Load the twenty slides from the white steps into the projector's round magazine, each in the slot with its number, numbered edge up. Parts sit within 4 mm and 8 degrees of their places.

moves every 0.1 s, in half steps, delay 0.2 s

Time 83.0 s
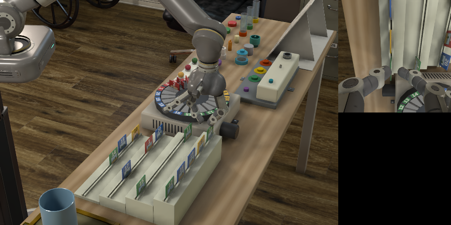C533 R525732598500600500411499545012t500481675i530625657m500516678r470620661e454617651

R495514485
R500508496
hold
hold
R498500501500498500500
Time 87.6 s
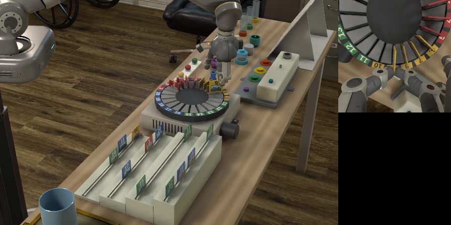C533 R544738675498600507482493598000t500488675i530599675m500508678r470599675e454633681

R501504502501500497500
R500508500
R500510500
R500510500
R500510500
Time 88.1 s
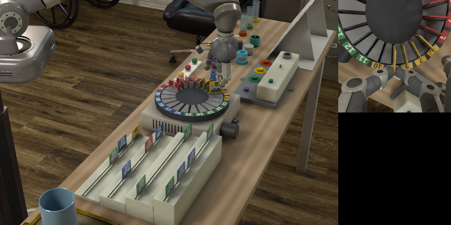C533 R544739675500600508482492598000t500488675i530599675m500508678r470599675e454633681

R499512498
R499512498
R500512500
R500510500
R500510500
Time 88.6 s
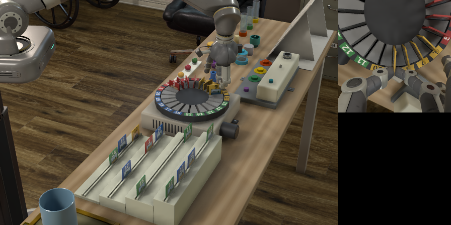C533 R544742675500600508482492598000t500488675i530599675m500508678r470599675e454635681

R500510500
hold
hold
hold
Rt500505498m500491496
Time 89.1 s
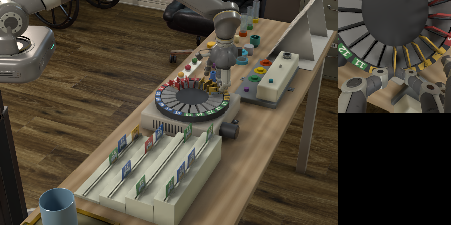C533 R544745675500600508482492598000t500488675i530599675m500508678r470599675e455637681

Rt500501500m500499500
Rt500498500m500501500
Rt500497500m500502500
Rm500502499
Rt500498500
Ri500503498m500503500r500503498
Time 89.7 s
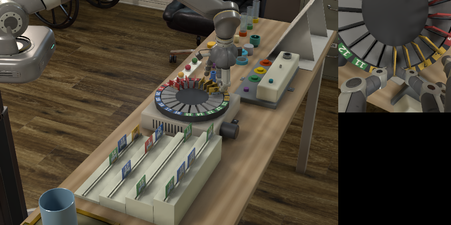C533 R544745675500600508482492598002t500486675i530599675m500511678r470599675e455636681

Ri500514491r500514491
R500498500i500520487r500519487
R499494498i500519487r500518487
R499484498i500513490m500501500r500513490
R499476498i500507494r500508494
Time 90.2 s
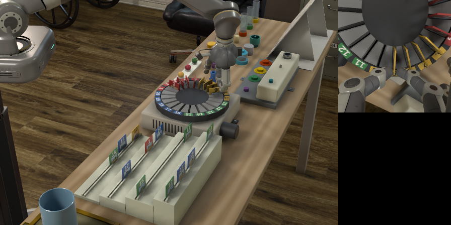C533 R544745675500600508482492598006t500484675i530606671m500513678r470606671e455636681

R483474492498496501500t500497500i500504496m500503500r500505496e490468498
R458478479498490501500e478450505
R434482468500480500500i500502499
R414490459497472499500
R406498454497466499500
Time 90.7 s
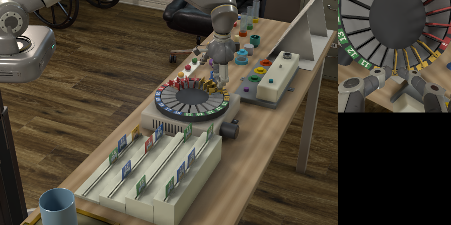C533 R540739672499600507478493597010t500482675i530623658m500516678r470624658e452629682

R405504452497464499500
R405508452496466500500
R406510454496466500500
R406514454498466501500
R405518452498464501500
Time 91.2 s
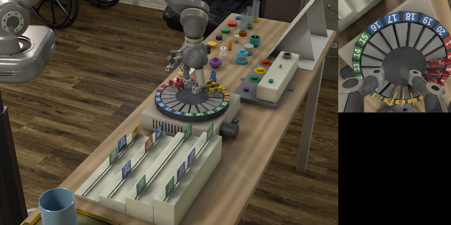C533 R514739660500600505449496586012t500481676i530625657m500517678r470624657e440611684

R407520451496464500500
R408522455496466500500
R409528457497466499500
R413532455497466499500
R427536462498472501500
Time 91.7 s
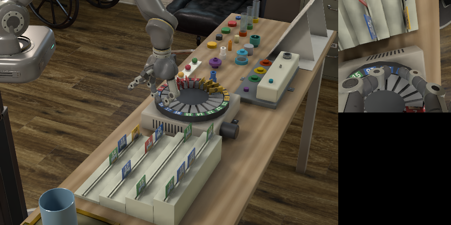C533 R488744647500600502423498564012t500481676i530625657m500517678r470624657e433600679

R442538473498478501500
R464534483498486501500e517504469
R483526492
R494516496
hold
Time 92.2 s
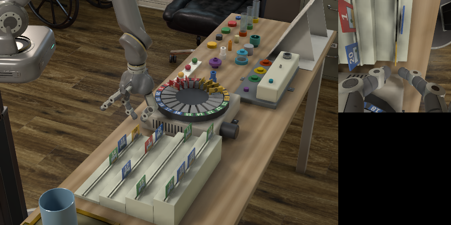C533 R470754638500600500410500544012t500481676i530625657m500517678r470624657e436598669

R501502502
hold
hold
R502508499500498500500
R502518499
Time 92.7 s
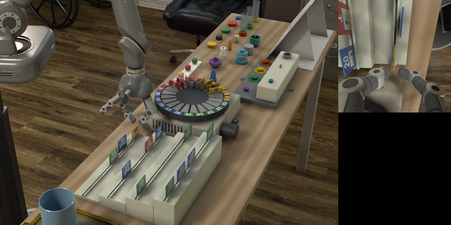C533 R469756638500600500410500544012t500481676i530625657m500517678r470624657e437599668

R502522499
R500520500t500503500m500496500
R498514501t500504500m500495500
R499506498t500504500
Rt500504500m500495500
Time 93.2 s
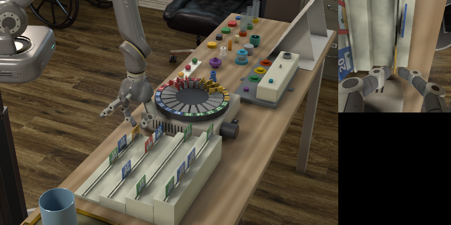C533 R470761638500600500410500543012t500481675i530625657m500516678r470624657e440602667

R500500500t500504500m500495500
Rt500504500m500495500
Rt500499500m500499499
R500498500t500503498i500498502m500493496r500498502
R500486500t500508496i500493506m500486493r500493506
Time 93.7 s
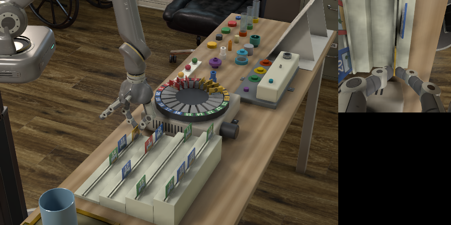C533 R470762637500600500410500543000t500486676i530625657m500510679r470624657e441603666

R503468501500502500500t500511495m500483492r500493506
R511444504500510500500i500492506r500492506
R521428508500520500500i500492506m500485493r500492506
R537428514501530502500i500492506r500492506
R553436521503534501500i500492505r500492505
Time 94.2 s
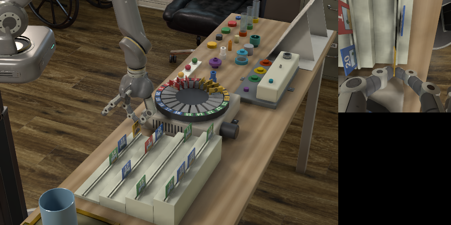C533 R471754638500600500411500546000t500487675i530618663m500508677r470617663e436598669

R565446524503536501500i500492505r500492505
R570454524501536502500i500492505r500492505
R573462527501536502500i500492505r500492505
R576470530503536501500
R578474529503536501500
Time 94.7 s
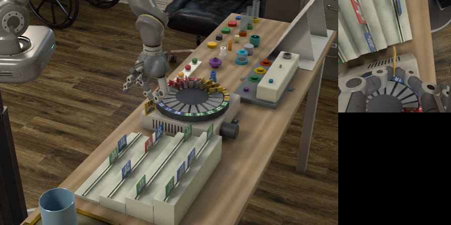C533 R485737643500600502430498572000t500487675i530606671m500508677r470605671e429596678

R578478529503536501500
R579482531503536501500
R581488530502536499500
R581492530502534499500
R581494530503534501500
